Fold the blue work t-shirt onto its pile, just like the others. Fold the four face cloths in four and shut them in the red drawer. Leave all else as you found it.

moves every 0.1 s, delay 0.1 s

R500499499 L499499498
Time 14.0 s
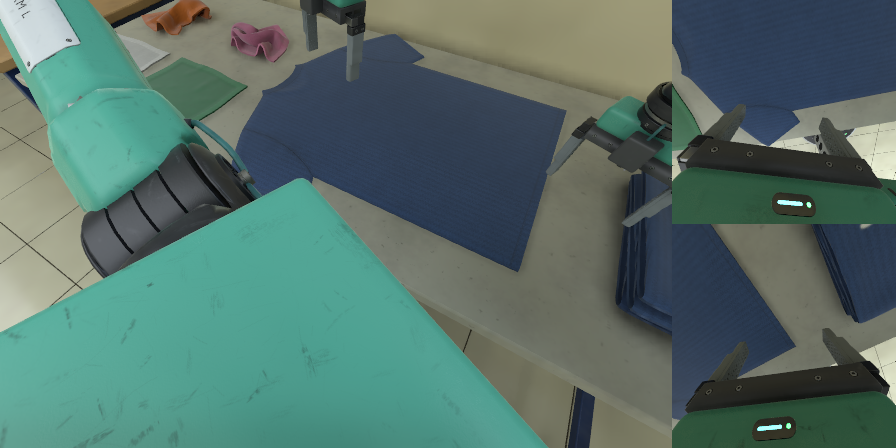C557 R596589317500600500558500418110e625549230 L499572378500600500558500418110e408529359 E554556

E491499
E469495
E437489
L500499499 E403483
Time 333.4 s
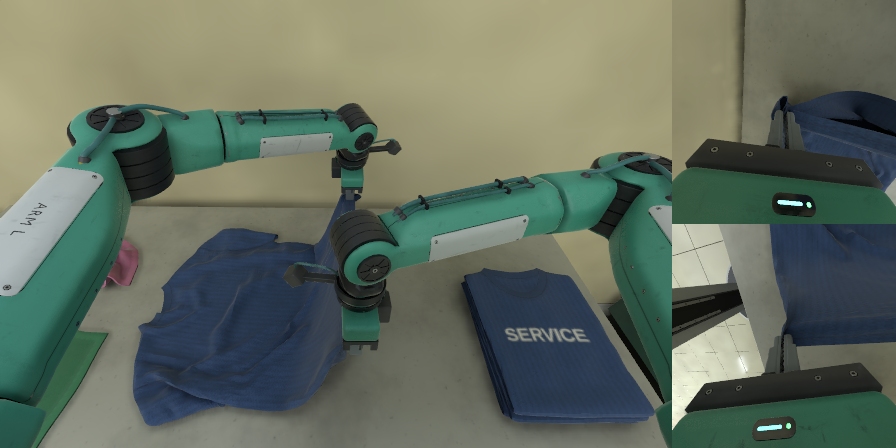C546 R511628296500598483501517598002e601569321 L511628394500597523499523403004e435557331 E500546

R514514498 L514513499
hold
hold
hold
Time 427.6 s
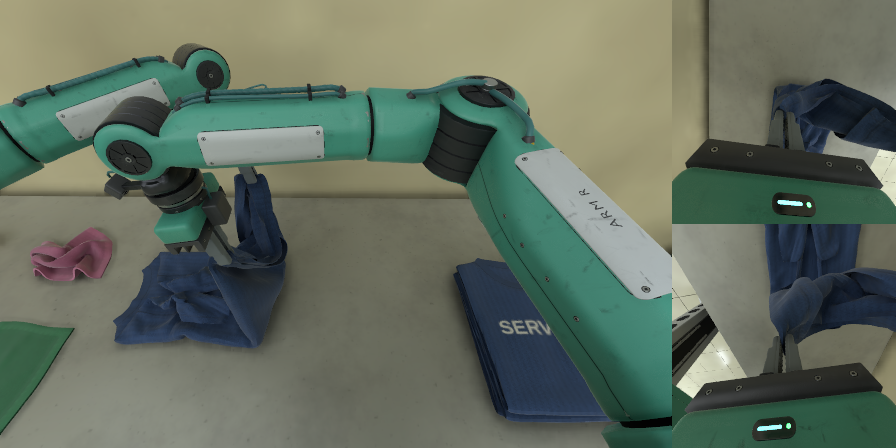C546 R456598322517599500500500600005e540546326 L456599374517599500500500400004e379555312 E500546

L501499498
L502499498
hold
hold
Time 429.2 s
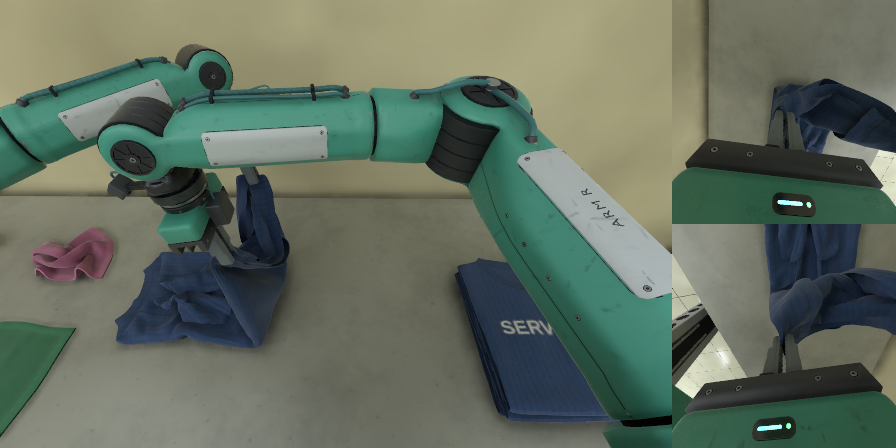C546 R458598322517599500500500600005e541546327 L458599374517598500500500400004e379555313 E500546

R508499499 L507499499 B500506500
R509499499 L509499499 B500507500
R509499498 L509499499 B500508500
R509499499 L509499499 B500508500
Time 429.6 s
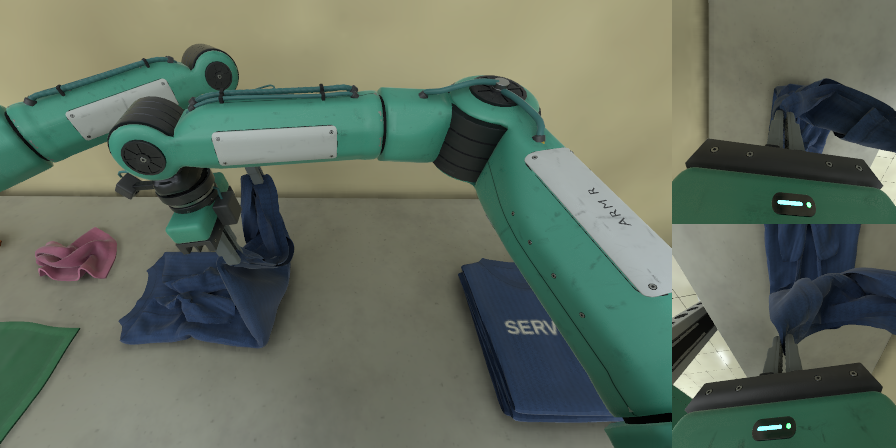C546 R460598322517599500500500600005e544546327 L461599374517599500499500400004e381555314 E500546

R510499499 L510499499 B500509500
R511499499 L511499499 B500510500
R512499499 L512499499 B500511501
R512499499 L513499498 B500511501
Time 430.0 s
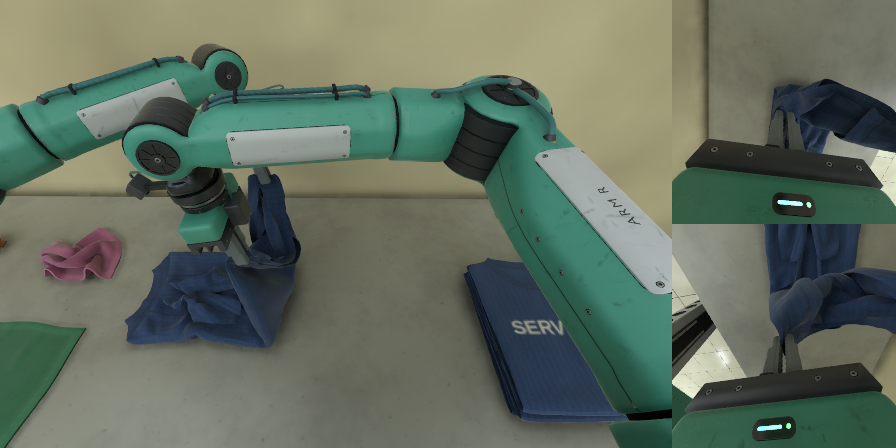C546 R464598322517599500500500600005e547546328 L464599374517599500500500400004e383555316 E500546

R513499498 L513498499 B500512500
R514499499 L514498499e510498506 B500513500
R515499499 L515499499e512497507 B500514500
R515499499 L515499498 B500514500
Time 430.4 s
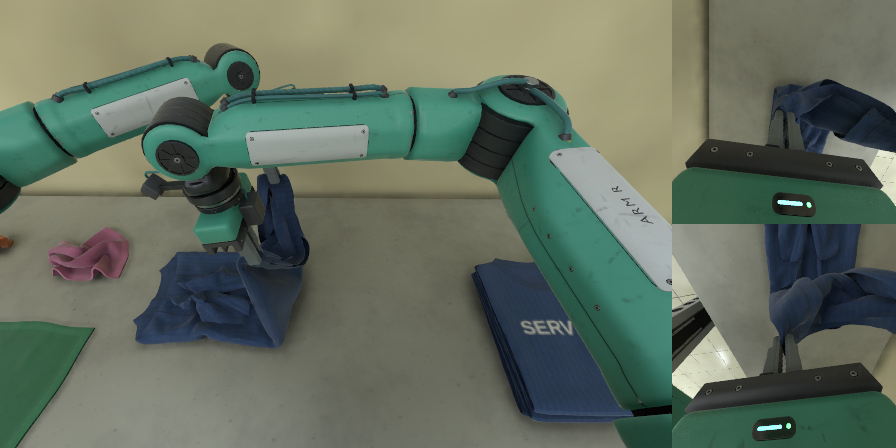C546 R470599322517599500500500600005e553547329 L470599374517599500500500400004e387555318 E500546

R516499499 L515499498 B500514500
R516498499 L516498499 B500515501
R517499498 L517499499 B500515501
R517499499 L517499499 B500516500
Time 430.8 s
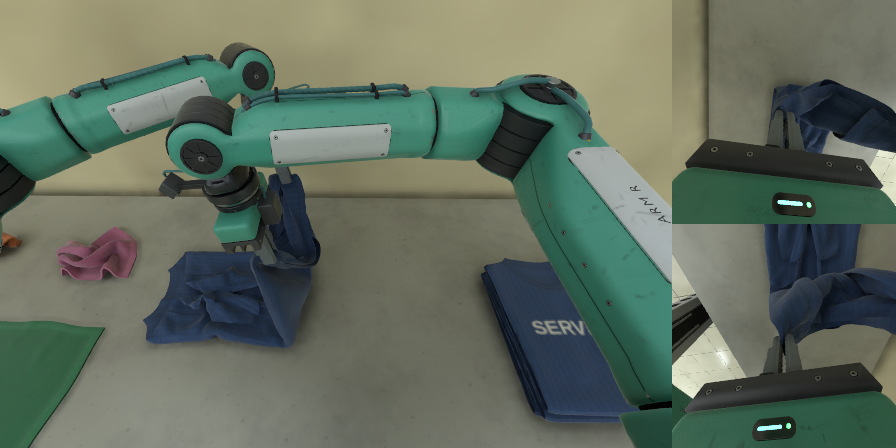C546 R476598322517599500500500600005e559546329 L476598374517599500500500400004e391554320 E500546

R517499499 L517499499 B500516500
R518499499 L518499499 B499517500
R518499499e518499500 L518499498 B499517500
R518499499e516497499 L519499498 B500517500
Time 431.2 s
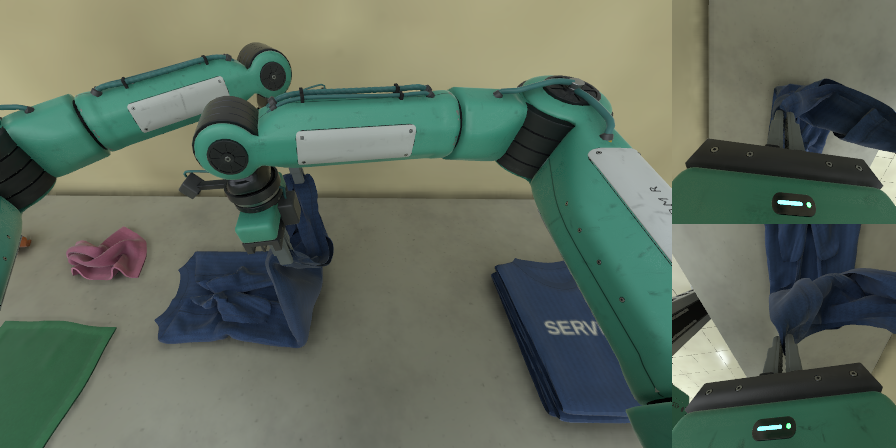C546 R483598322517599500500500600005e566546329 L483599374517599500500500400004e396554323 E500546

R518499498 L519498498 B500517501
R519500499 L519500500 B500518501
R519499500 L519498500 B500518500
R519499499 L518499498 B500518500
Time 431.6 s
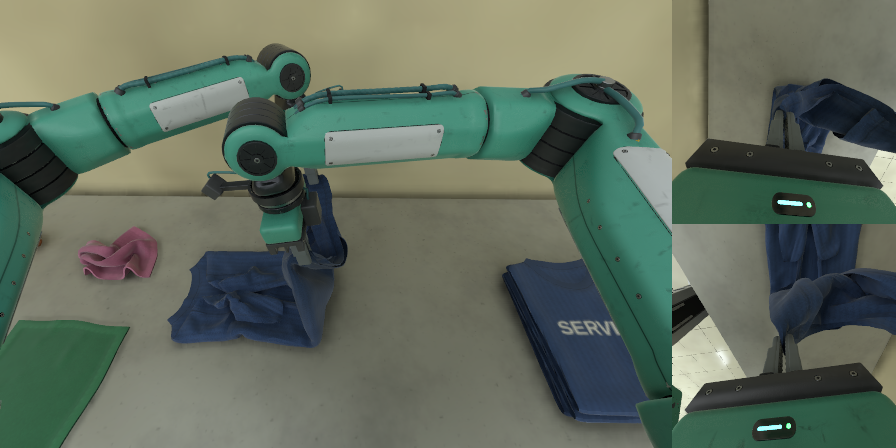C546 R490598322517599500500500600005e573546328 L490599374517599500500500400004e403554325 E500546

R519499499 L519499498e516496505 B500518500
R519499498 L519499499e516498505 B500519500
R519499499 L519498499e517498505 B500519500
R518499499 L518500499 B500518501
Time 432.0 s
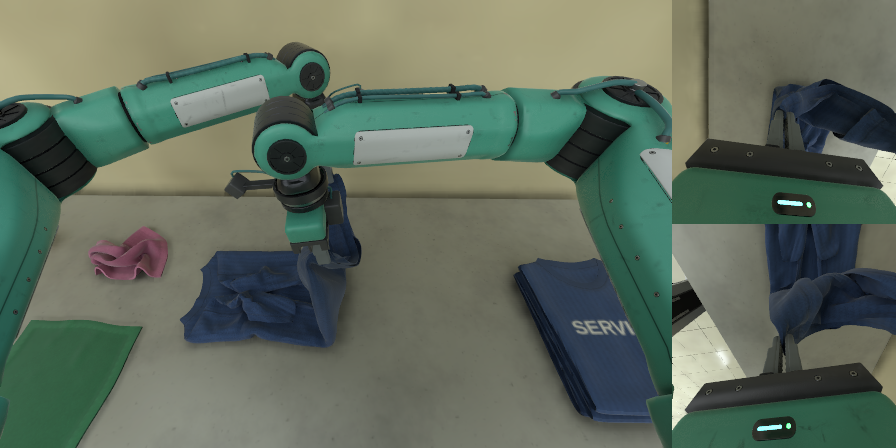C546 R498599322517599500500500600005e581547327 L498599374517599500500500400004e409553327 E500546

R518499499 L518499499 B500518501
R519498499 L519499499 B500518500
R519499499 L519499498 B500518500
R518499498 L518499498 B500517500
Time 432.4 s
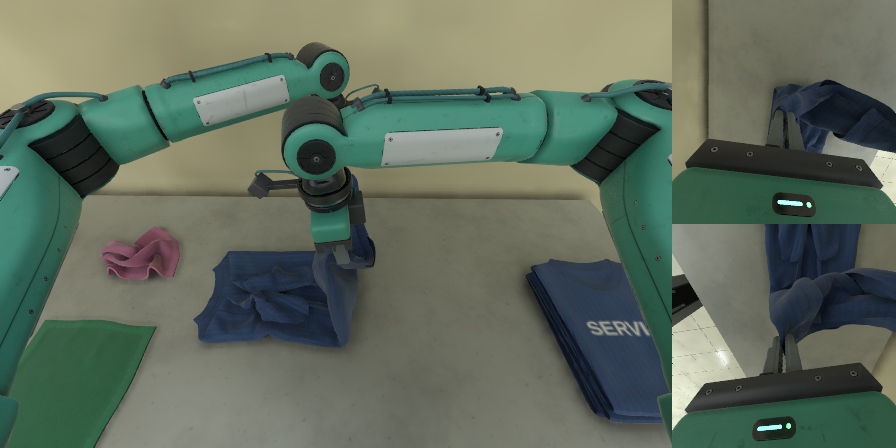C546 R504598322517599500500500600005e588547326 L505599374517599500500500400004e415553328 E500546

R517499499 L518499499 B500517501
R517499499 L517499499 B500517500
R517499499 L517499499 B500517500
R516499499 L516499498 B500517500
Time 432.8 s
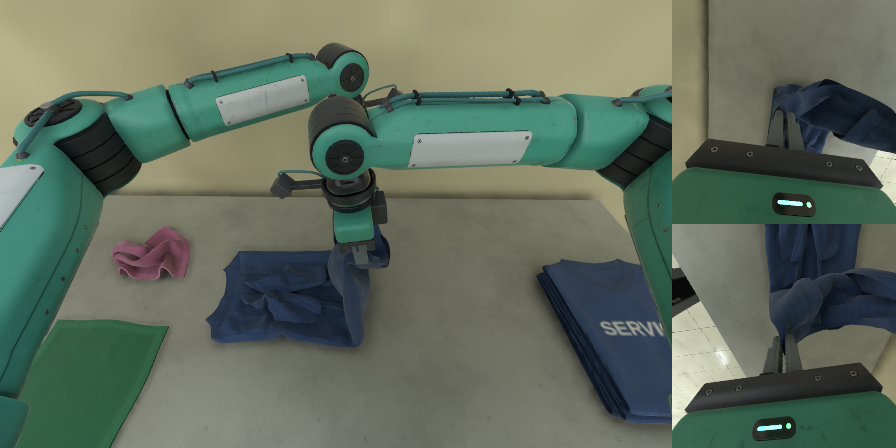C546 R513598322517599500500500600005e596548323 L513599374517599500500500400004e422553330 E500546

R516499499 L516499499 B499517501
R515499499 L516499499 B499516501
R515499498 L515499499 B500515500
R515499498 L515499498e515499501 B500515500
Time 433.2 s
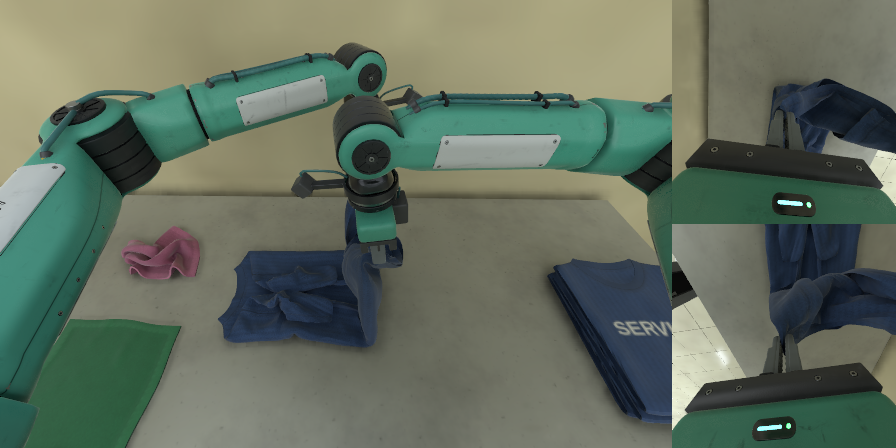C546 R519598322517599500500500600005e603548320 L520599374517599500499500400004e429553331 E500546

R515500500 L515499499e516497501 B500514500
R513500500 L513499499 B500514500
R513499498 L512499498 B500513500
R512498499 L512499499 B500513500
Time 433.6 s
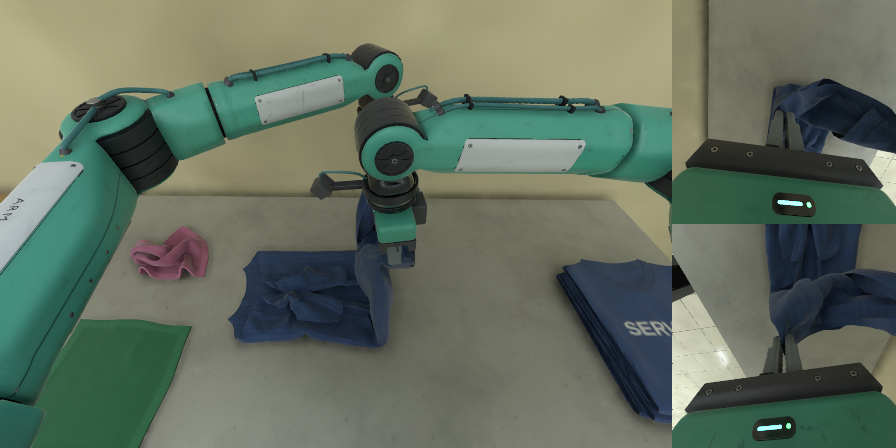C546 R525599322517599500500500600005e608549317 L526599374517599500500500400004e434552331 E500546

R511499499e510499494 L511499499 B500512501
R511499499e509498494 L511499499500501500500 B500511500
R510499499 L509499499 B500510500
R509499498 L509499498 B500510500
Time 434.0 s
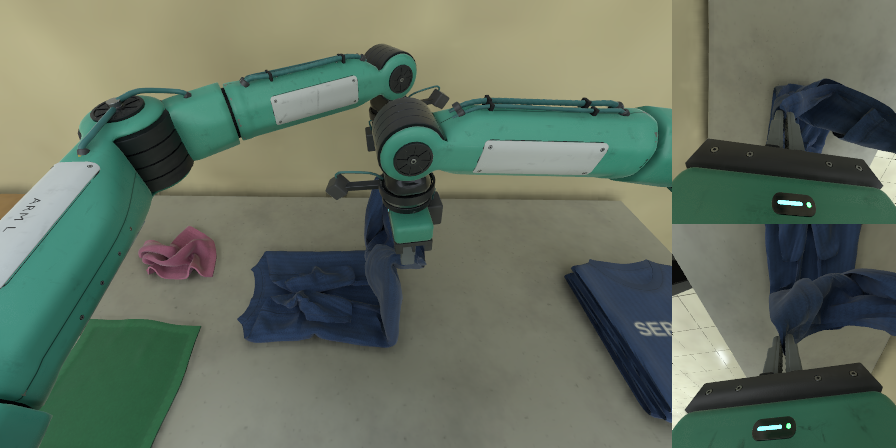C546 R530599322517599500500500600005e613549315 L531599374517599500499500400004e440553331 E500546

R509499499 L509498498 B500510500
R507499499 L507499499 B500509500
R506499499 L506499499 B500508500
R506499499 L506499499 B500506501
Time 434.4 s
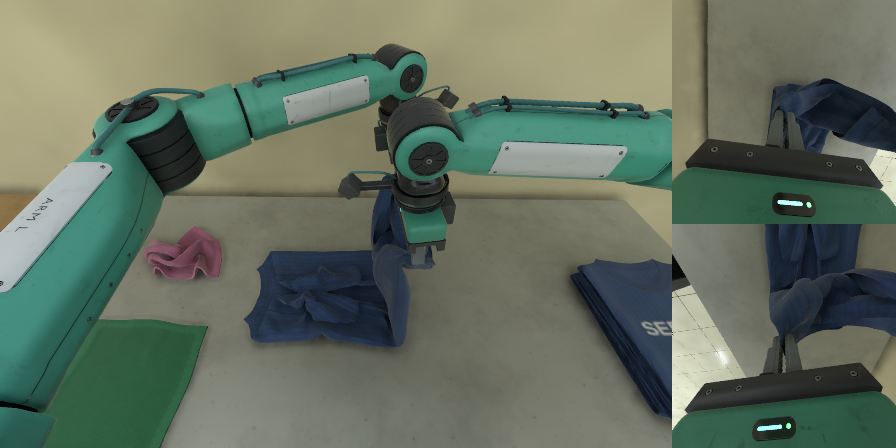C546 R534599322517599500500500600005e616549313 L534599374517599500499500400004e443553331 E500546

R505499499 L506499498 B500506500
R505499499 L505499499 B500505500
R504499499 L503499499 B500505500
R502499498 L501498499 B500503500
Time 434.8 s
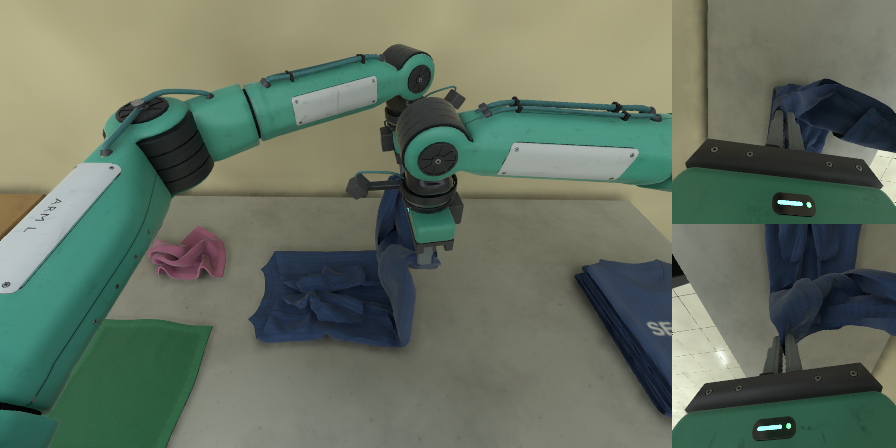C546 R537599322517599500500500600005e619549311 L537599374517599500499500400004e446553331 E500546

R501499498 L501499498 B500503500
L501499498
R500499499
hold
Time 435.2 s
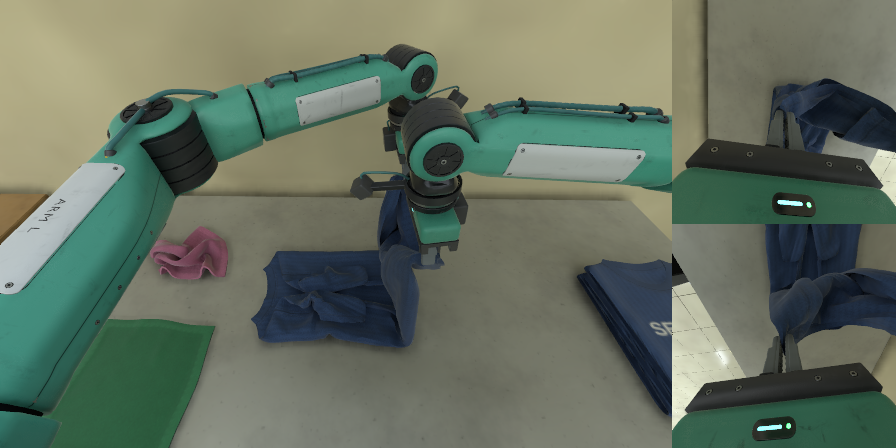C546 R537599322517599500500500600005e620549311 L538599373517599500499500400004e447553331 E500546

hold
hold
hold
hold
R493501496500500499500e492493504 L494501503500500499500
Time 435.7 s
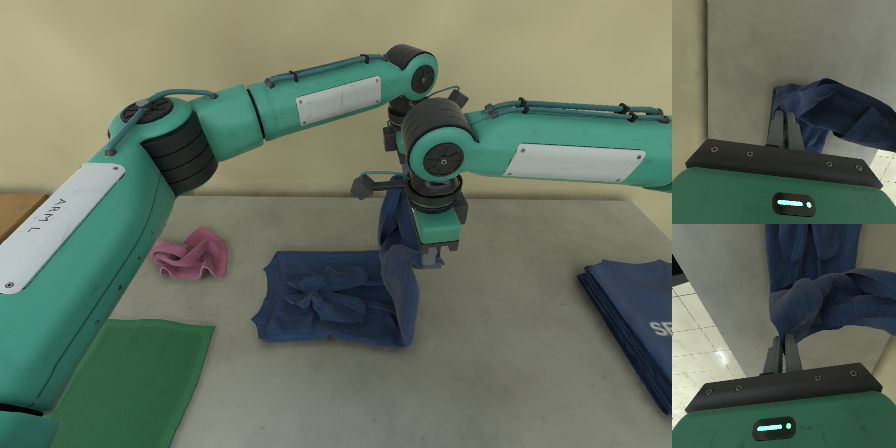C546 R537599322517599500500500600005e620549311 L538599373517599500499500400004e446553331 E500546

R488503494500500498500e486485507 L489502506500500498500
R484504493500500497500e482487510 L484504508500500497500
R484505493500501497500 L484505508500500497500
R485506494500501498500 L485506508500500497500
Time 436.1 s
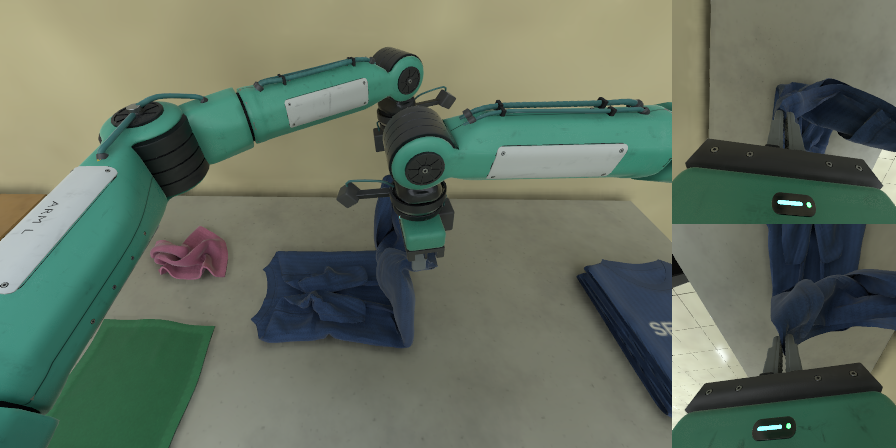C546 R533601320520598500501500600005e615545313 L534601376520598500499500400004e443554331 E500546

R485508494500500498500 L486507506
R485508494500500498500 L484508505501500498500
R483509494500500497500 L484508503501500497500
R482509495500501497500 L483508503500500496500
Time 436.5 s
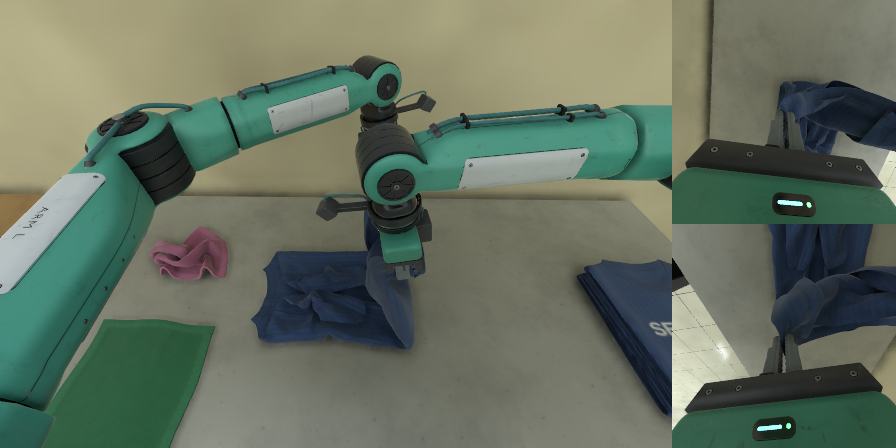C546 R526605318524597499501500600005e605546319 L527605380524597500499501400004e434558331 E500546

R482511496500500497500 L482510503500500496500
R483512496500500497500 L482512503500500496500
R483514496500500496500 L482514502500500497500
R482515496500500496500 L482515501500500497500
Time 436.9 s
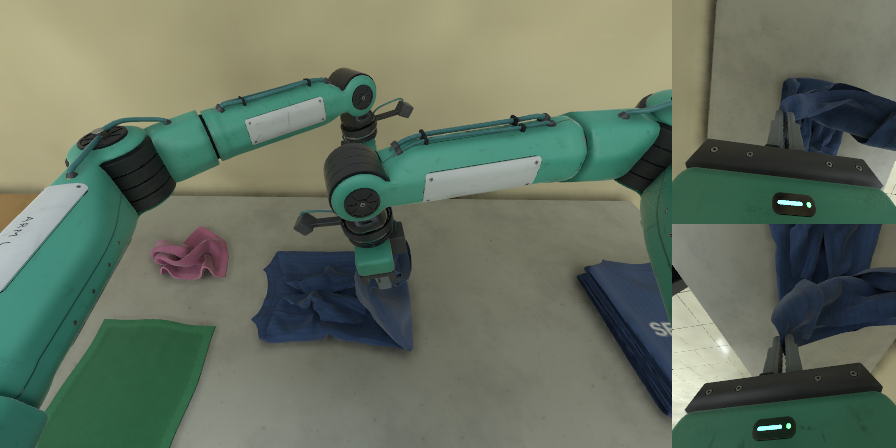C546 R519610317529596499502500600005e595549324 L520610381529596500499500400004e426564331 E500546

R481516496500500497500 L481516501500500496500
R480517497501500497500 L481518500500500496500e480512496
R482517497501500497500e474507507 L482517500500500497500
R489511498500500498500 L488510499500500498500
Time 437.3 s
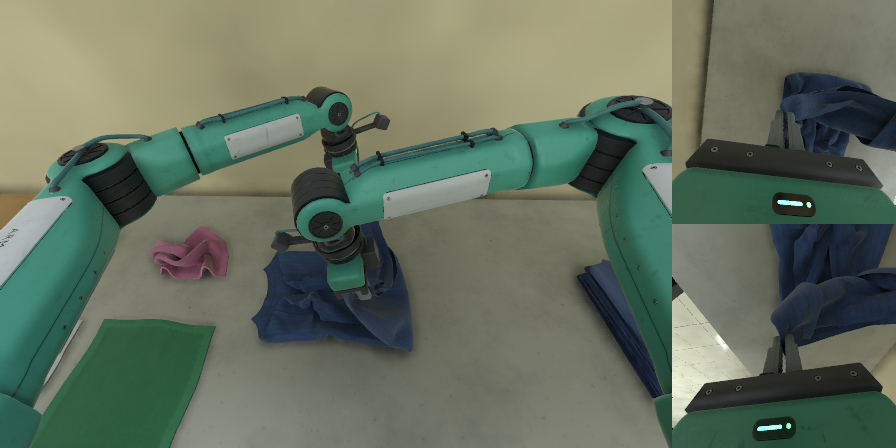C546 R512618316534594500502500600005e584552327 L513618382534594500499500400004e418568329 E500546

R496503499
hold
hold
hold
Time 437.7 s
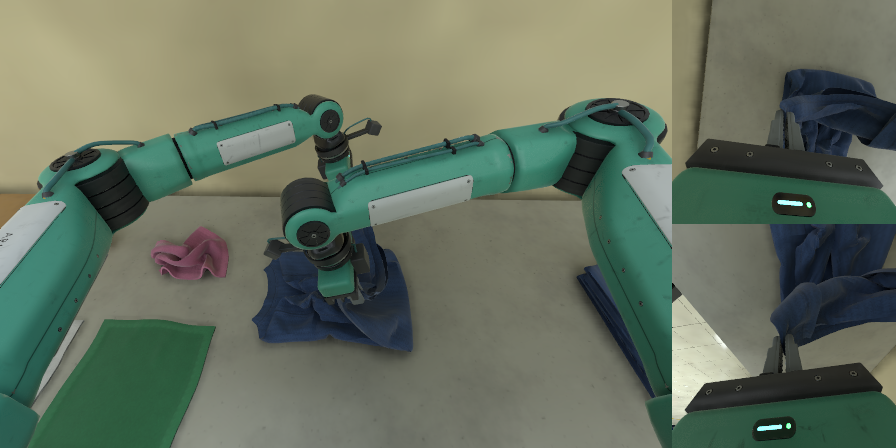C546 R510619316534594499502500600005e582553328 L511619382534594500499500400004e416569329 E500546

hold
L499499500
hold
hold
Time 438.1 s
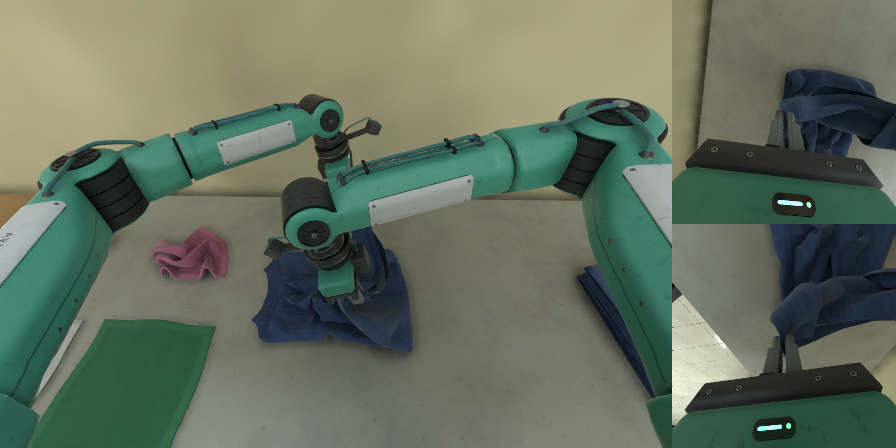C546 R510619316534594499502500600005e582552328 L511619382534594500499500400004e417569329 E500546

hold
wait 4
R491508497500500498500 L491508500500500499500
R482517496500500497500 L483516501500500498500
R477521496500500497500 L477521502500500497500
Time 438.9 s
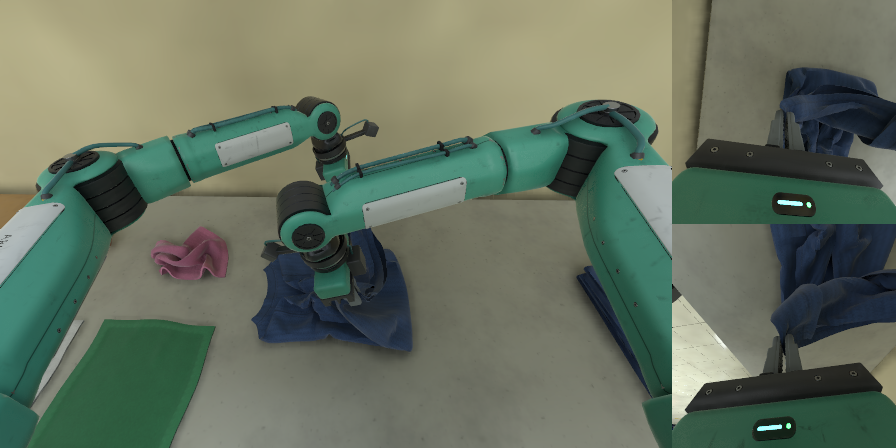C546 R507623316536593499502500600005e576555329 L508622383535594499499500400004e413572328 E500546

R478520496500500497500 L478520501500500496500
R480520496500500497500 L479520501500500497500
R480520496501500497500 L481519500500500497500
R481519497501500498500 L481518501500500497500
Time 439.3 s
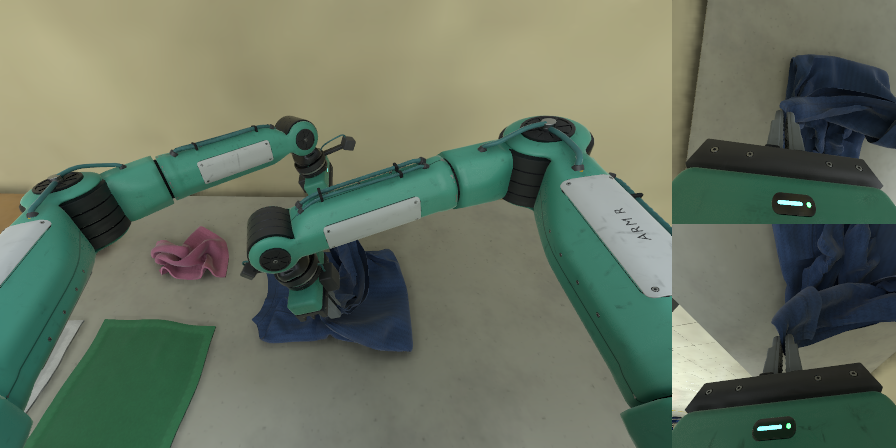C546 R499630315540592499502500600005e568559330 L500630384539592499498500400004e408577325 E500546

R481519497500499498500 L481518501501500497500
R481518497500499497500 L481519501501500497500
R481518497500500497500 L481519501500500497500
R481519497500500497500 L481519500500500497500
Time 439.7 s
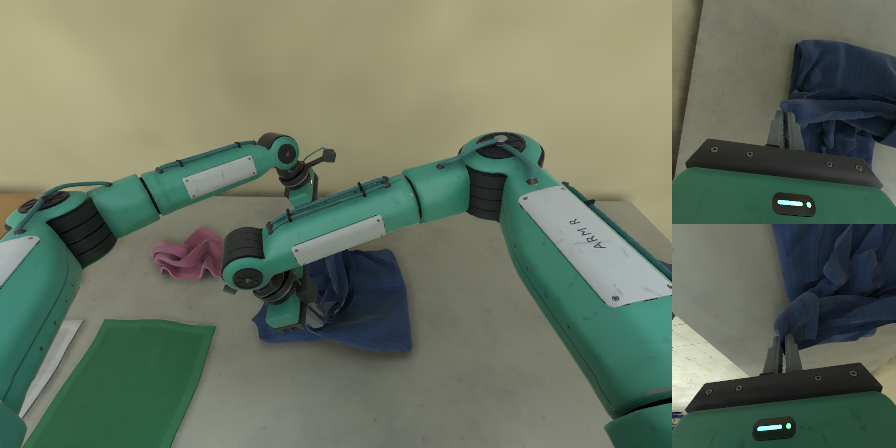C546 R490639314545589499501500600005e554566329 L491639385544590499498500400004e400584321 E500546

R481519497500500498500 L481518500500500498500e490510493
R482518497501500498500e475510495 L482518500500500498500e491509494
R483517498501500498500 L483517501500500497500e492510493
R485515498500500497500 L485516500500500497500
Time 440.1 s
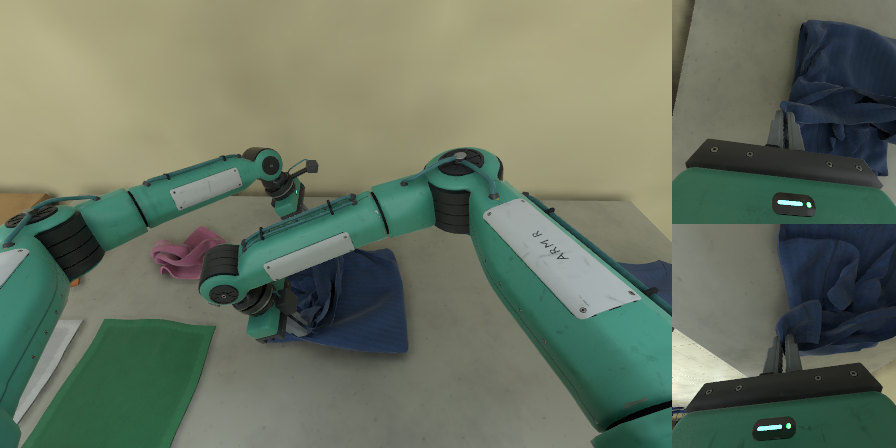C546 R483646314548588500501500600005e545570328 L484646385547588499498500400004e396586319 E500546

R486514498500500497500 L485513500500500497500
R488512499 L487512499
R489511499500500499500 L489511499500500499500
R490510499 L490509499501500499500
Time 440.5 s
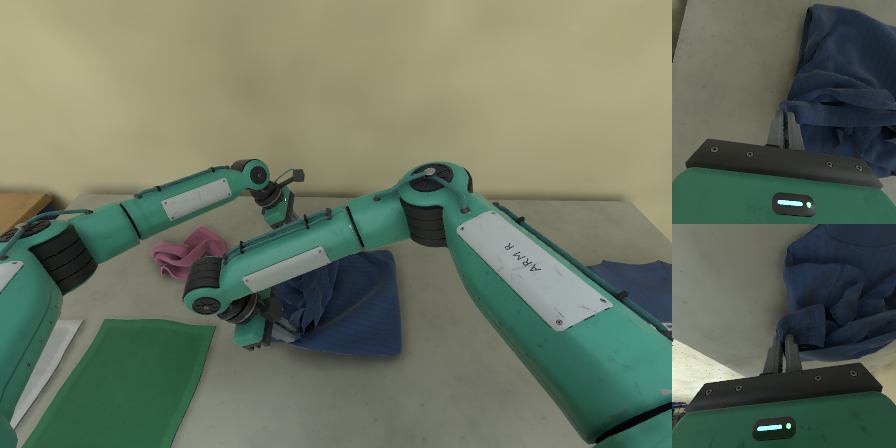C546 R477652314551586499502500600005e537574326 L478652386550586499498500400004e393591315 E500546

R490509499500500499500 L490509499
R490509499 L491508499500500499500
R491508499 L492507499500500499500
R493506499501500499500 L493506499500500499500
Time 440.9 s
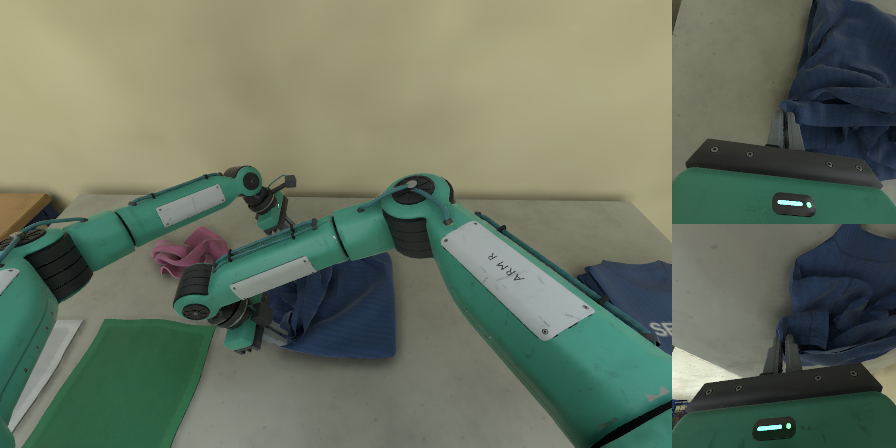C546 R472657314552585499502500600005e530578323 L474657386552585499498500400004e390594313 E500546

R495505499 L494505499500500499500
R497503499
L499500499
hold
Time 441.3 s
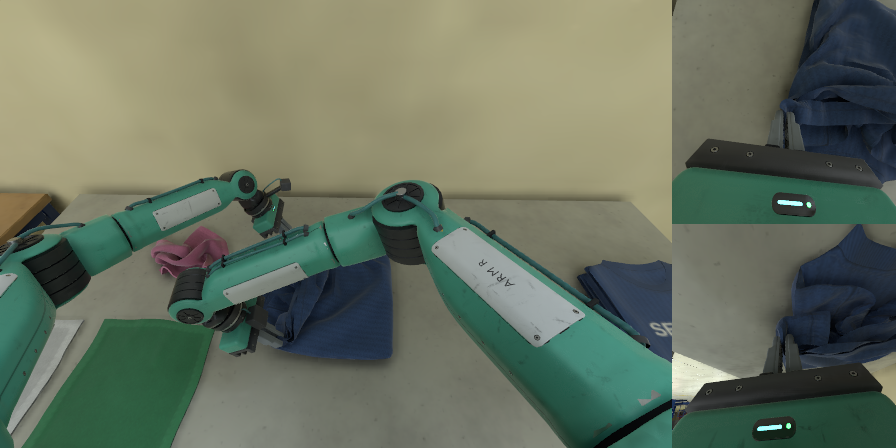C546 R471659314553585500502499600005e528579322 L472658386553585499498500400004e389595312 E500546

hold
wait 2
L502499499
hold
hold
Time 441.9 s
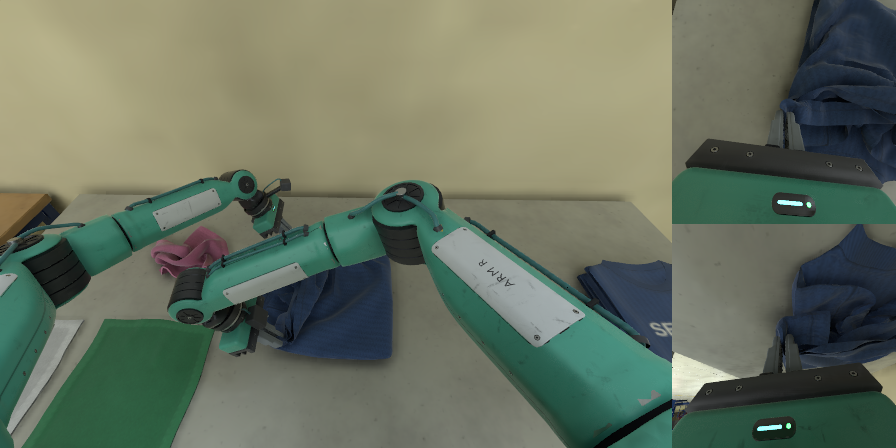C546 R471659314553585500502499600005e528579322 L472659386553585499498500400004e390595312 E500546

hold
R498500501 L498499493
R495501502 L495500488
R494502503 L493502486
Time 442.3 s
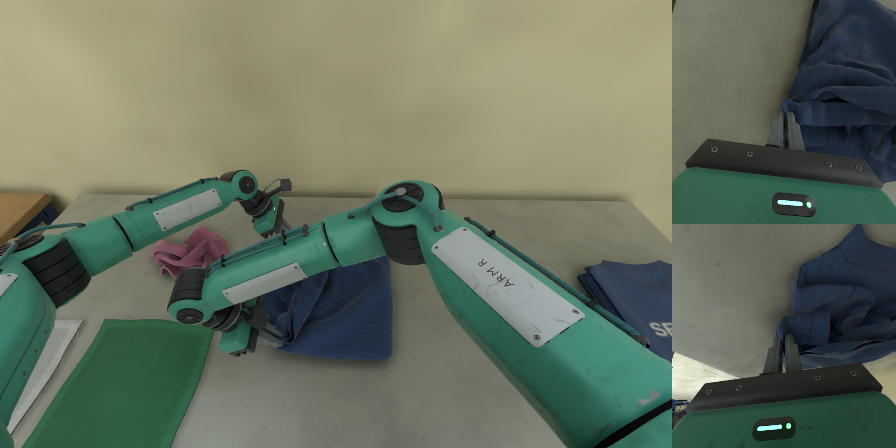C546 R470659314553585499502500600005e527580321 L471659384553585499498500400004e387595310 E500546

R495502503 L494502486
R497502504500500500500 L496502487
R497502503 L497502489e493499496
R497503503 L497502490500500500500
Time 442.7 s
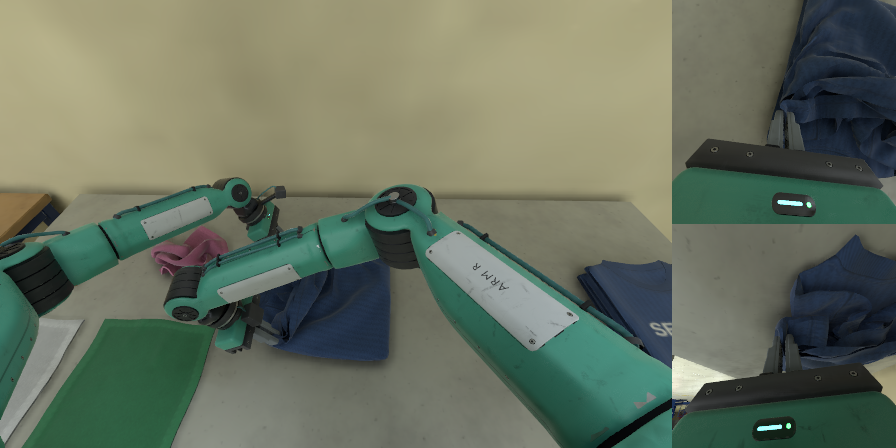C546 R468660316553585499502500600005e525581321 L469660379553585499498500400004e383595308 E500546

R497503503 L497502490
R498503503 L498503491
R499502502 L498502493500500500510
L500500496500500500505
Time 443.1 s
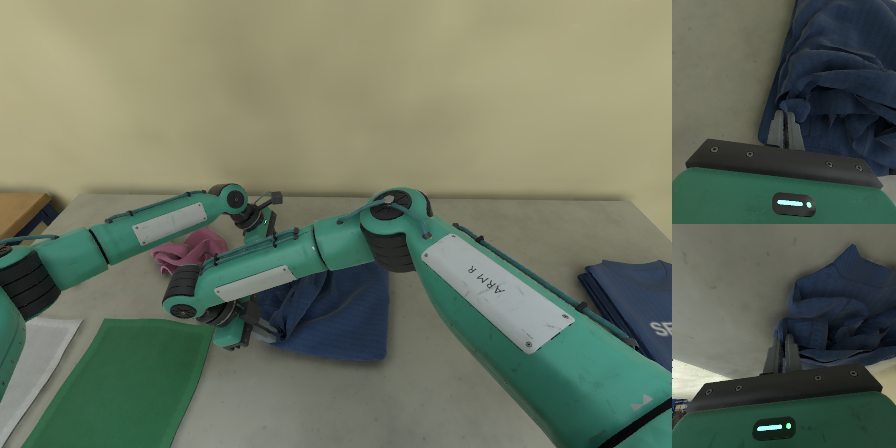C546 R466661317553585499502500600005e524581320 L467661376553585499498500400004e381595306 E500546

R501500500
L501499499
L500499499500500500509
hold
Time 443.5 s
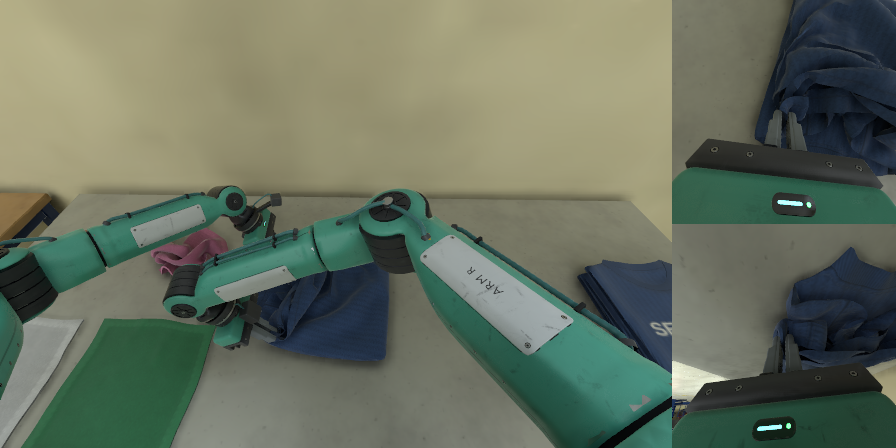C546 R466662318553585499502500600005e523581320 L467661375553585499498500400008e380595306 E500546

hold
hold
L501498499500500500509
hold
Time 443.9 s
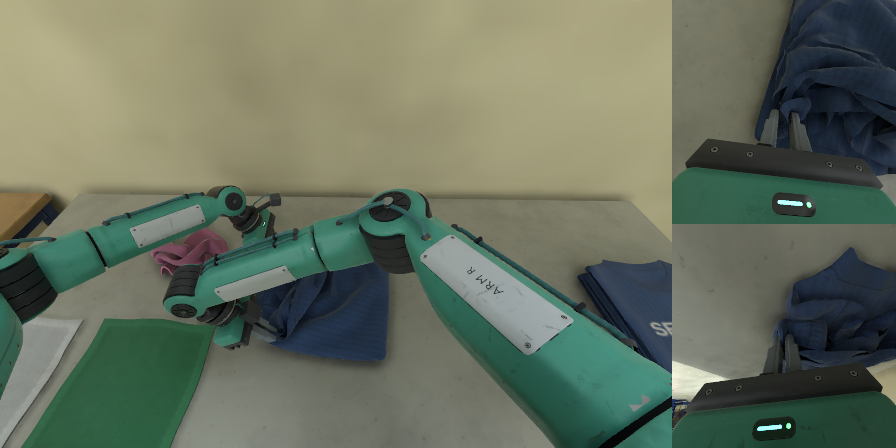C546 R466662318553585499502500600005e524581320 L467661375553585499498500400017e380595306 E500546

L500497499
L497494499500500502500
L495490499500500505503
L493484500500500506500
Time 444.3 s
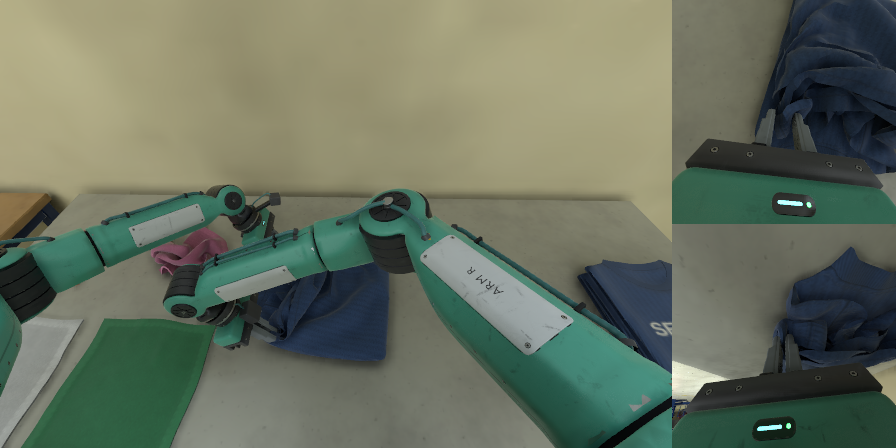C546 R466662318553585499502500600005e524581320 L466660375552586499498500400029e380593306 E500546

L492480499500500506500
L492479499500500506500
L495480499500500506507
L500481498500500508500
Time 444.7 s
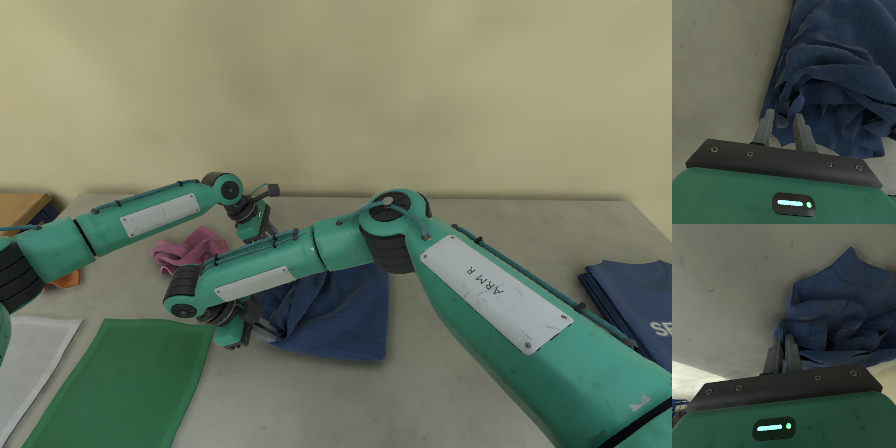C546 R466662318553585499502500600005e524581320 L462652375544590499499500400036e378588307 E500546

L505482497500500511506e509481513
L511482496500500512500
L514481496501500512506
L517482494500501512500
